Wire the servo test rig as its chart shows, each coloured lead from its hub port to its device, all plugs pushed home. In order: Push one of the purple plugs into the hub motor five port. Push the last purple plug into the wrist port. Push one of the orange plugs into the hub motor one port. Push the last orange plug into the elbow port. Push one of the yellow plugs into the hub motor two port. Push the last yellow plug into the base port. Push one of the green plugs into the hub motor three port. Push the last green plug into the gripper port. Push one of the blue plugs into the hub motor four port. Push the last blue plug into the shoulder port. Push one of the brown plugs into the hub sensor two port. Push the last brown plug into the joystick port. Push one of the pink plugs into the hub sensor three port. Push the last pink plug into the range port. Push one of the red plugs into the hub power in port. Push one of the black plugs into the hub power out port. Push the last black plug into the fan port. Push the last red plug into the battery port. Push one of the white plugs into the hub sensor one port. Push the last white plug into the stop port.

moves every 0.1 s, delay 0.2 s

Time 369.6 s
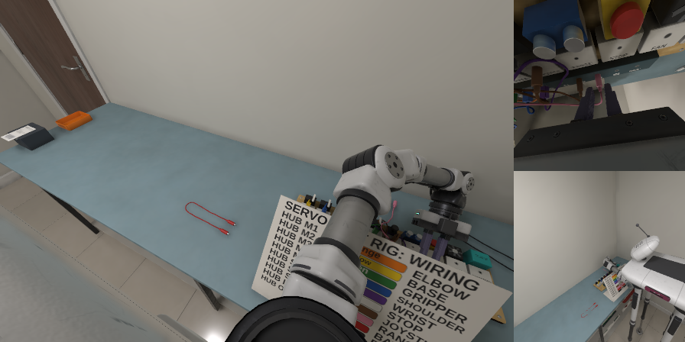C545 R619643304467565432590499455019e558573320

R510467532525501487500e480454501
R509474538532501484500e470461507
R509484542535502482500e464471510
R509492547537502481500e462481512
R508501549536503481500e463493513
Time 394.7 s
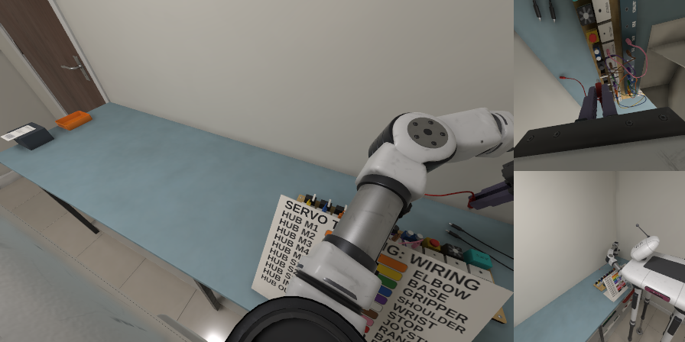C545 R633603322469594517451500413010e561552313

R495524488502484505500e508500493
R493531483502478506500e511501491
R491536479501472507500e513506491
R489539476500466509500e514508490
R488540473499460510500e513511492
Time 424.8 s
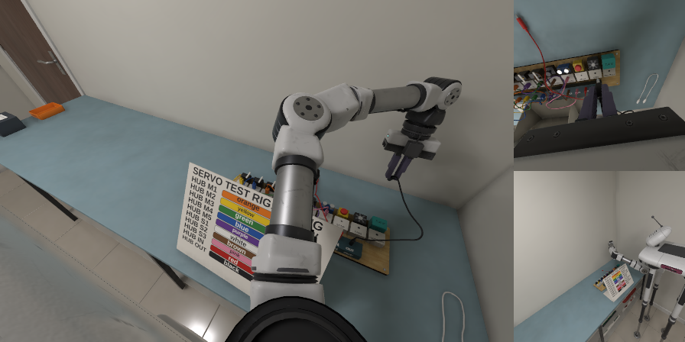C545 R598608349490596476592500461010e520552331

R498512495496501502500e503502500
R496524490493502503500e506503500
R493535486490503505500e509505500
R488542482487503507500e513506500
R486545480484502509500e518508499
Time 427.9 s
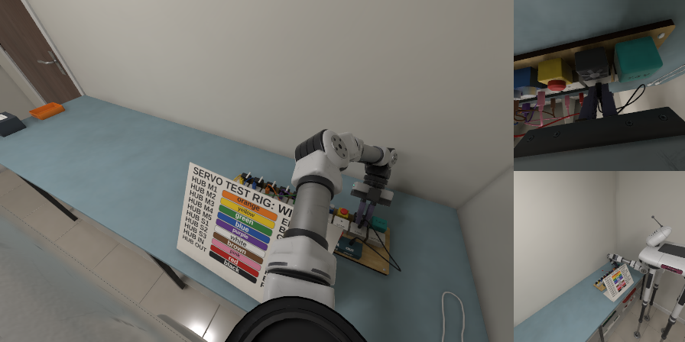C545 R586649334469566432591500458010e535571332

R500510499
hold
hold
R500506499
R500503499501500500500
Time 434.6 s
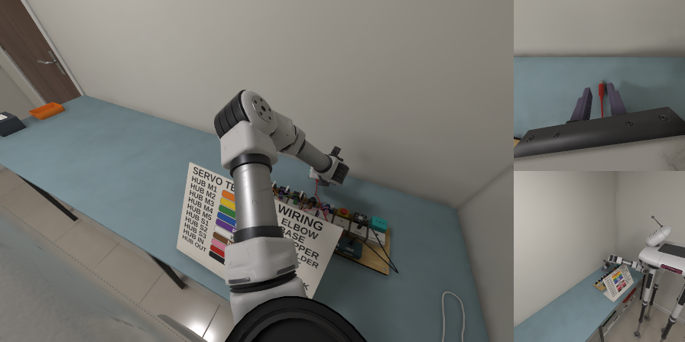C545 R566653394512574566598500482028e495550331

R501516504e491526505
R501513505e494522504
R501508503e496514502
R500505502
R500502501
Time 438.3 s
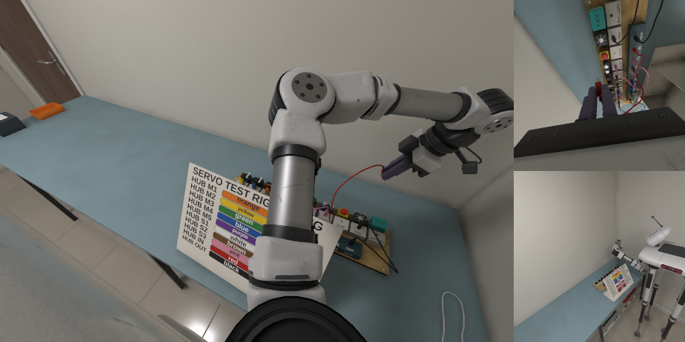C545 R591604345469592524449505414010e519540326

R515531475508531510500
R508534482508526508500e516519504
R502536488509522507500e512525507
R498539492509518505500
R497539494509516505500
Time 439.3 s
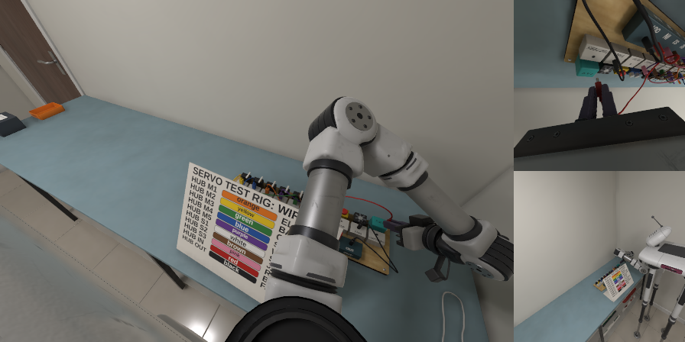C545 R598637327486570570402498483010e538552326

R500507500
R500503500
hold
hold
hold
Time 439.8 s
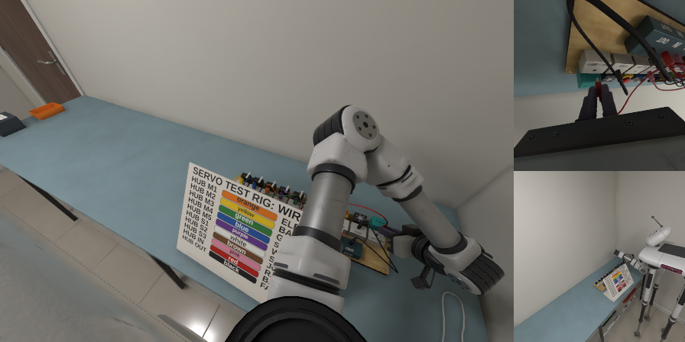C545 R598643327489567573401497488010e541555326

hold
R501505501500500499500
R501509501500499499500
R501510501500499499500
R501506501
R500505501
R500504500
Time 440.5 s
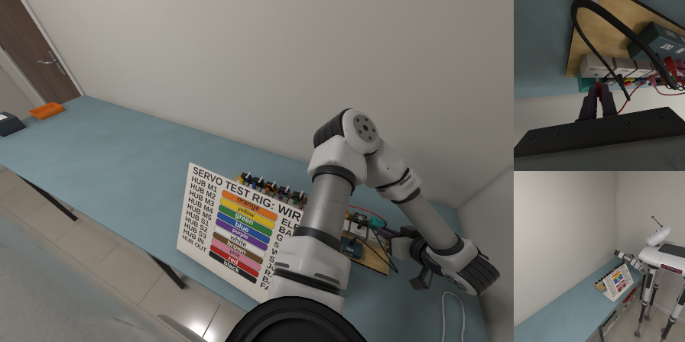C545 R598646327489567573401498487010e541557326

R500504500
R500504500
R500505499
R500506499499500500500
R500507500
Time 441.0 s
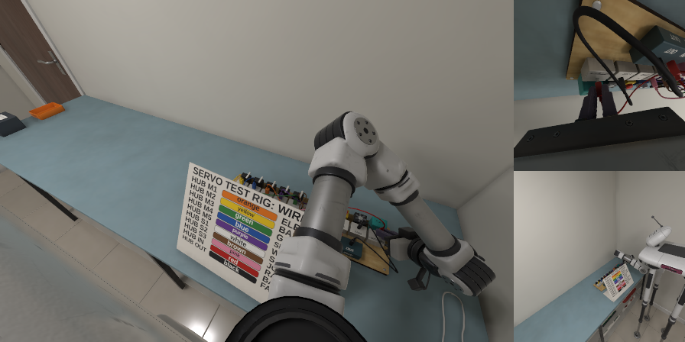C545 R598648327489567573401498487010e542559327

R500509500
R500509500498500500500
R500511500
R500511500
R500510499
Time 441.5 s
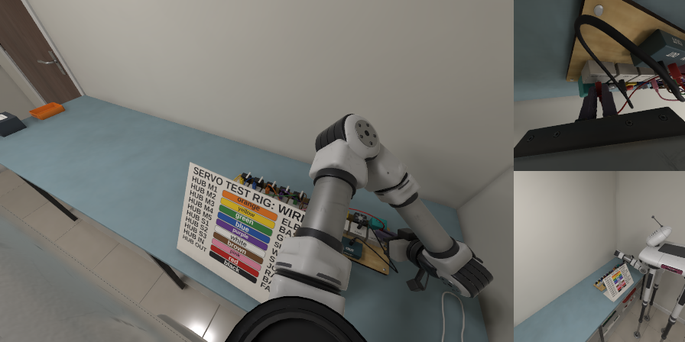C545 R598649328489567574401499487010e543560327

R500510500497501500500
hold
R500506500497501500500
R500503499498500500500
R500501499
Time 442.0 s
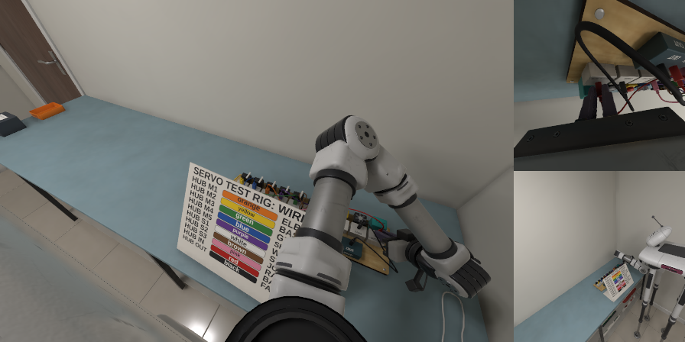C545 R598650328490567574401499487010e543561327

R500500499499500500500
R500503499
R500506499
R500504499
R500502499
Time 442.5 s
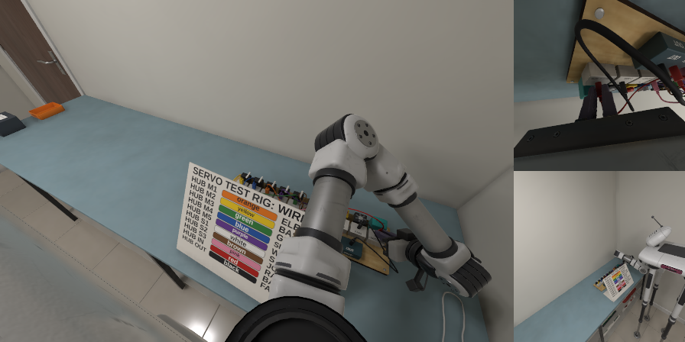C545 R598650327490567573401499487010e543560327

hold
hold
R500500500500500500500
hold
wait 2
R500500500500500500510
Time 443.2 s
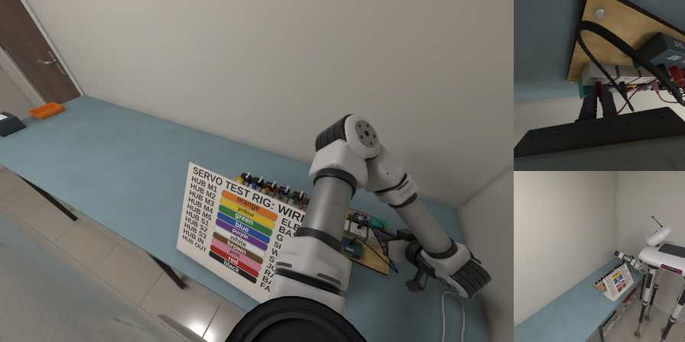C545 R598650327490567574401499487010e543560327

R500500500500500500509
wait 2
R500500499
R500498497
R501493494499500501500
R502485491
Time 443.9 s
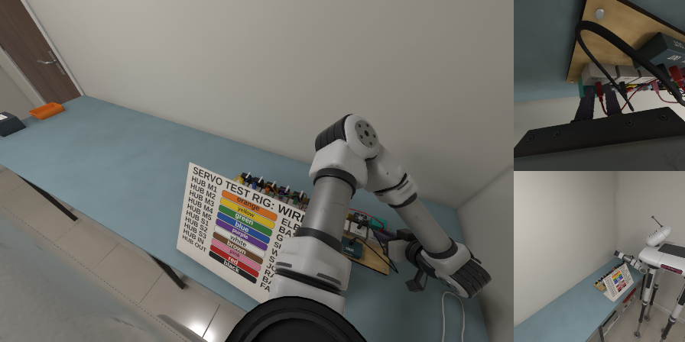C545 R598650327490567574401499487019e543560327

R503477487498501500500
R504470482496501499500
R506465477491501499509
R509464471484502498500
R512468465476504498500
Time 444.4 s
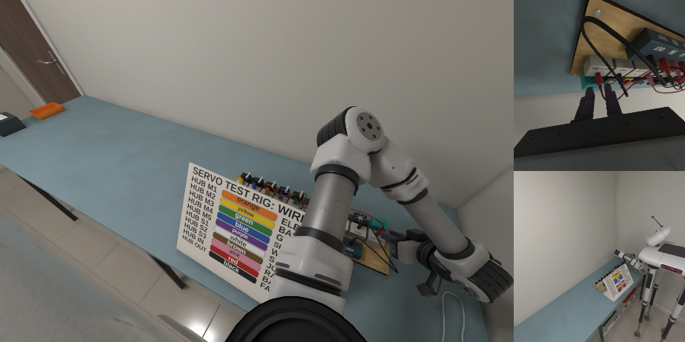C545 R599641322491569572401499488019e542554325

R514475457470507498500e476502509
R515482452468509498500
R513488452470509498500
R510493458476508499500
R506497470484506500500
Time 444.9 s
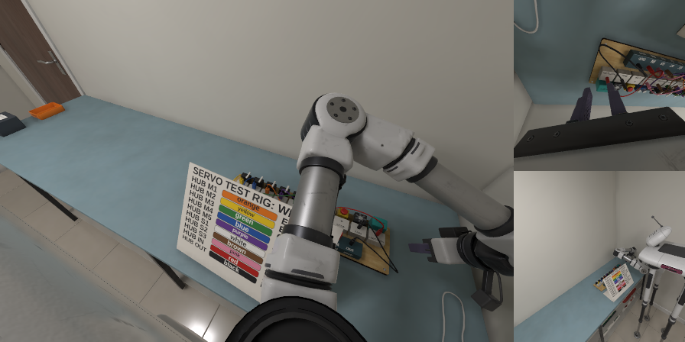C545 R605626303498592539400499498028e533551328

R504499482490504500500
R502500491495502500500
R501500496498501500500
hold
hold
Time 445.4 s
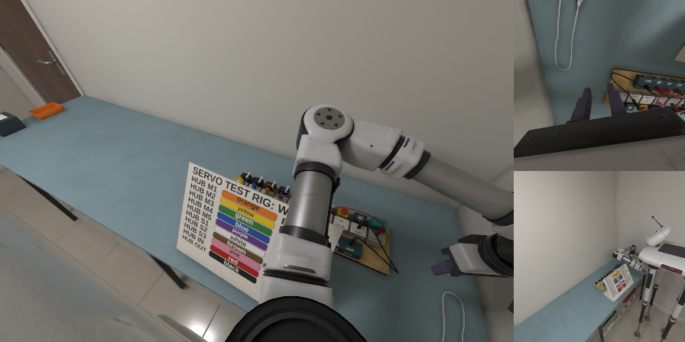C545 R607624290501599514400500508028e532557330

hold
R499501500499500500500
R498504496498502502500
R496511489495506506500e507500498
R493520480490510511500e514497495
R489526472485513515500e519497493
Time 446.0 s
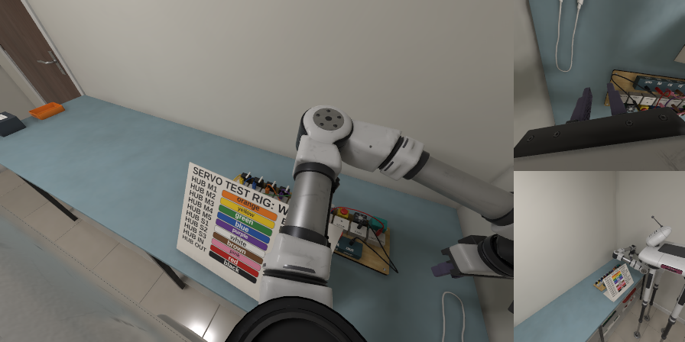C545 R607625289500599513400499509028e532557330

R486529465481515517500e524498491
R485529461477515517500e526497489
R486528459474514516500e528497487
R490525459472512513500e528497486
R496522463472508510500e529497484
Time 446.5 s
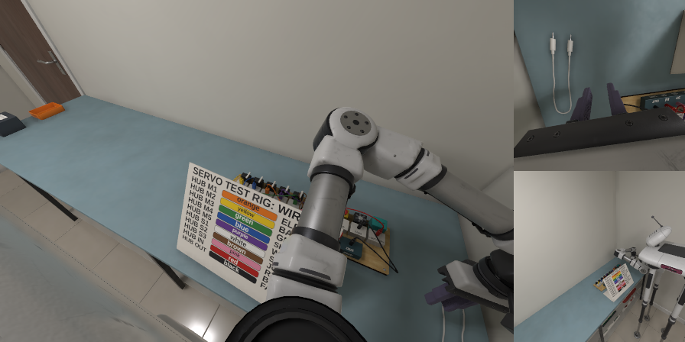C545 R601637274476596489408481534028e542556326

R502518468474505506500e527497484
R508516474478502502500e525498484
R512514480482499499500e521497485
R515512486486498497500e518497486
R514509491489497496500e514498489
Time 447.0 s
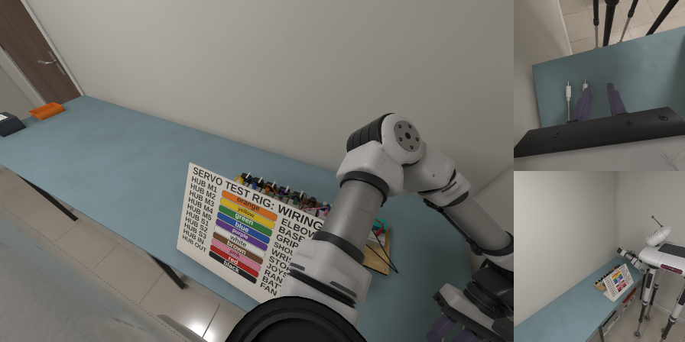C545 R600648257458578454417487554028e556555318

R511507495493498497500e510498492
R506504498496498498500e506499495
Re502499498
hold
hold
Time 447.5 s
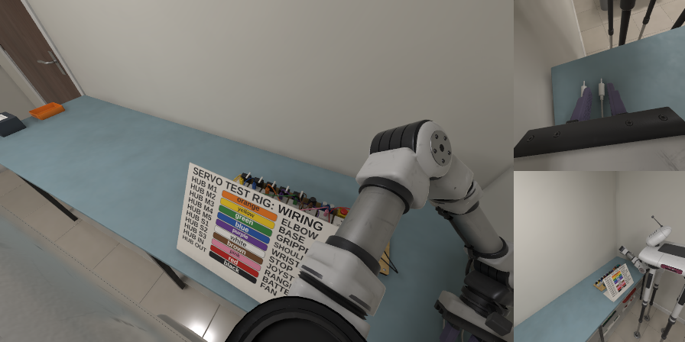C545 R606652252463571440415500552028e562554313

hold
R500503500e499504502
R499506499e498510505
R498511498e496515508
R496514497501499500500e496519509
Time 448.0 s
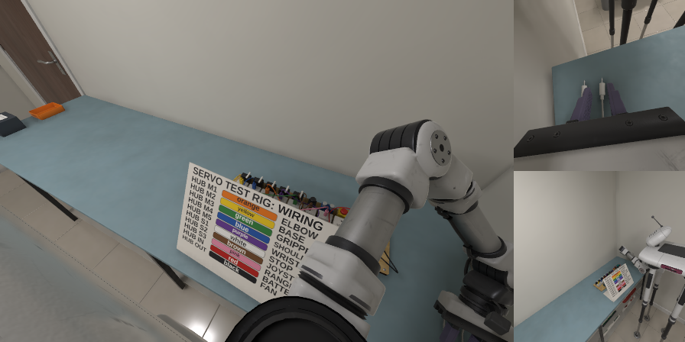C545 R606653252464571439414500551028e562554313

R496514496e496518508
R497511496e497514506
R498508498
R499505499
hold
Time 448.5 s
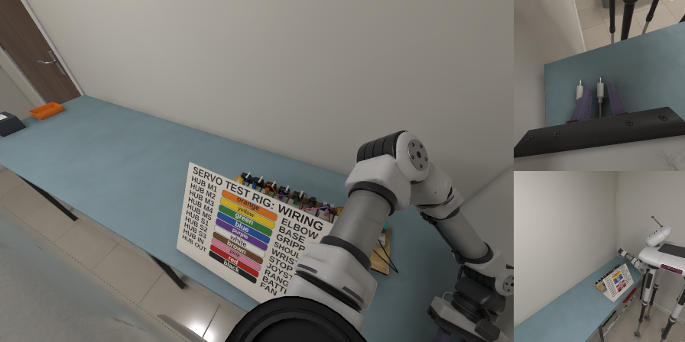C545 R604659250464571439414500551028e560562317

hold
R500500500500500500472
hold
hold
hold
hold
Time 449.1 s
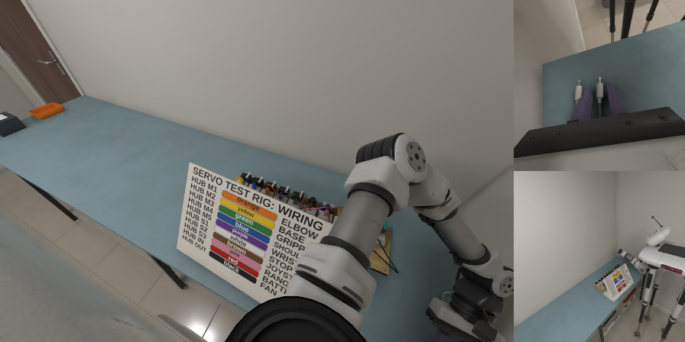C545 R604660250464571439414500551020e561563317

hold
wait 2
R500498500
R500495500
R501491500501500499500
R501487500503500499500e494491502
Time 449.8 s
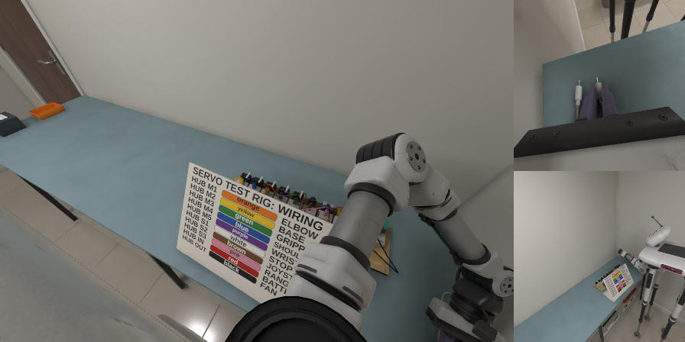C545 R604659250464571439414500551010e560563317

R501481501505499498500e490489504
R501476502506499497500e486486506
R501470504508499495500e483482506
R502466504510499495500e481481506
R503460506512499494500e479481506
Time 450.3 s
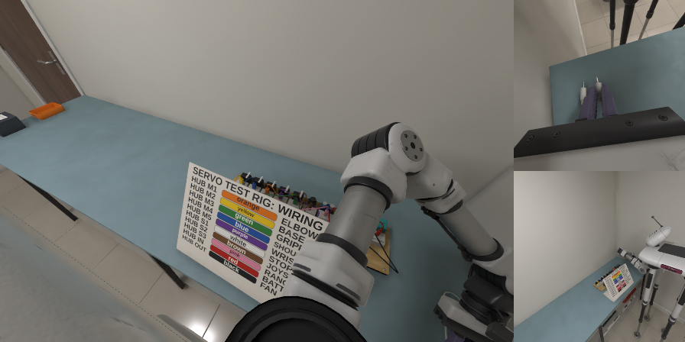C545 R605652251467576444413499550010e557558318

R504455508513498493500e478482506
R505450511515498492500e477481505
R506446513517498492500e479482503
R507441515519498491500e483487502
R507439518520498490500e487493503
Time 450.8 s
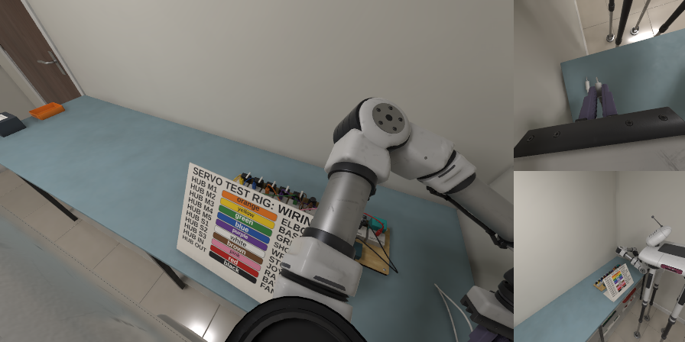C545 R606631255478589461412499547010e546549321

R508439522520497490500e493500503
R510441526520497491500e499502502
R512444530519497492500e503499498
R513447533519496493500e501490495
R514450538518496493500e497480491
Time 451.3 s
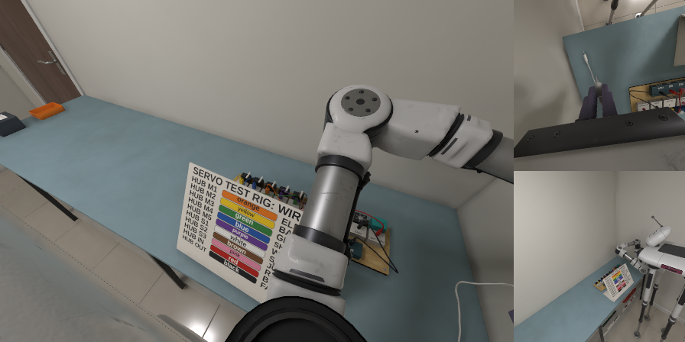C545 R610601265496600492410500543010e540545323

R515453542517495494500
R516457547515495495500
R516462549513495495500
R517468553512494496500
R517472555510494496500e500496498
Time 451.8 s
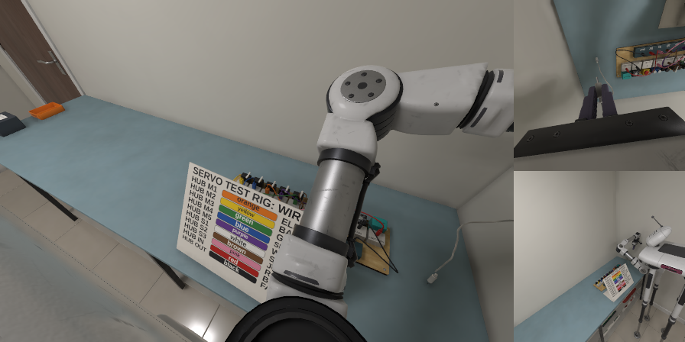C545 R617576284507597521406499535010e538536319

R517478558509493497500e505506502
R516484561507493498500e505507502
R513489563506493499500e503503500
R509490562505493499500
R503493561504493499500
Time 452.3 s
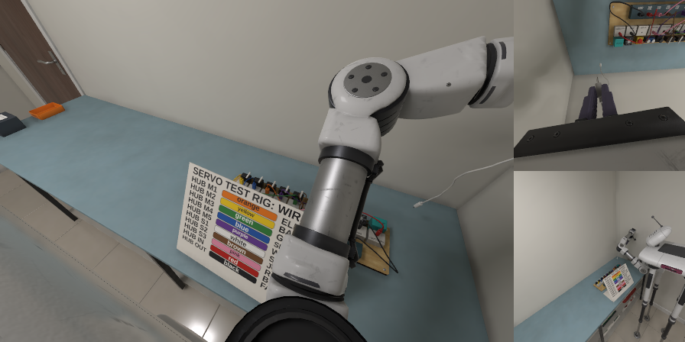C545 R625563312509592537403499524010e539534318

R497496560503493499500
R490499559501494499500
R486501557501494500500
R481503553501493500500
R479506548501492500500
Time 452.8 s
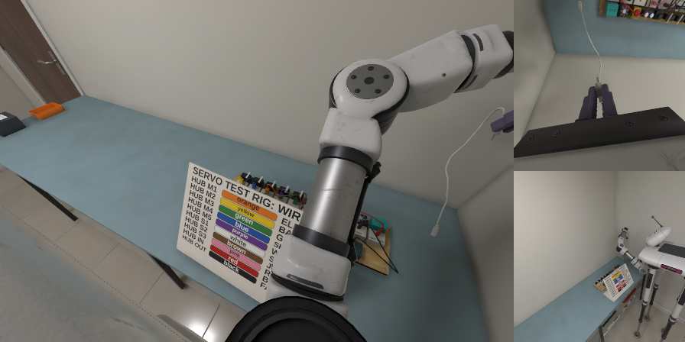C545 R626560342505590543401500513010e538535318

R476509543500491500500
R475513538500490500500
R473517531500489500500
R471521525500488500500
R469522518500486500500
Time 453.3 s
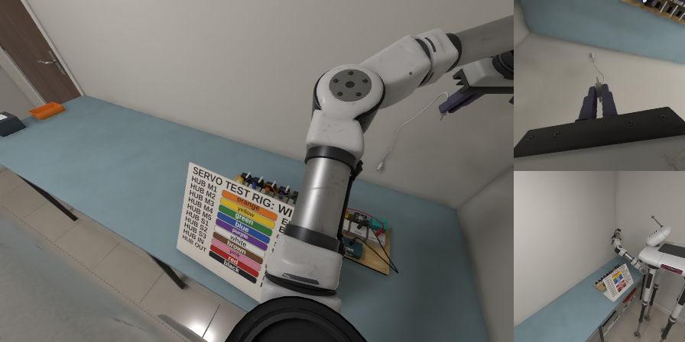C545 R616563366499590543400500498010e533538322

R468524513500484499500
R468527507500482499500e478512510
R468529502499481499500e479512509
R468530496499479500500e478506505
R467531492499478500500
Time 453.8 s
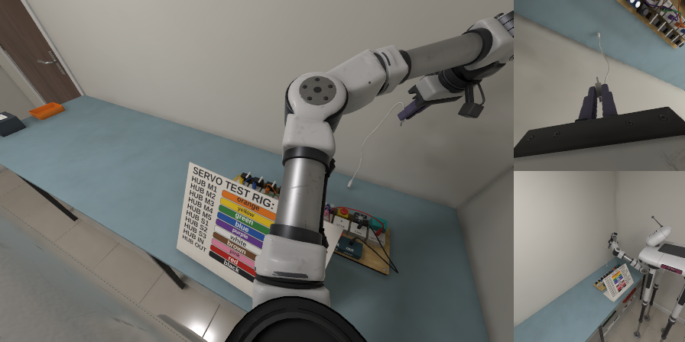C545 R600575375489590542404501473010e522542327

R466530488498477499500
R465530486498477499500
R464527484498478499500
R464523484498480499500
R466518485498482499500
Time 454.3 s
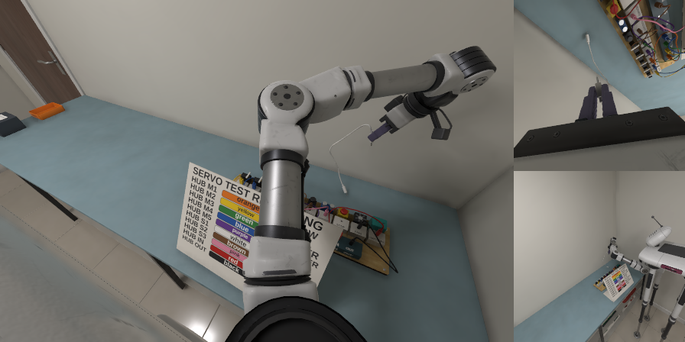C545 R584590370476591533421501439010e511546330

R468515487499483499500
R472514488499486499500
R476512489499488499500
R481509491498490499500
R485507493499492500500
